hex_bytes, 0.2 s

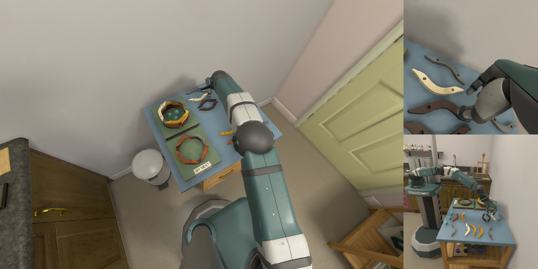R 39 674 609, -5 100 0, -10 0 99, 15, tips 16 26 124, 15 68 126, 6 44 75. Base. Head 62 63. Camera 740, 0 89 45, 100 0 0

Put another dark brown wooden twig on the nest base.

80080480780B8047F9D94800800800800800800800800800800800800800800
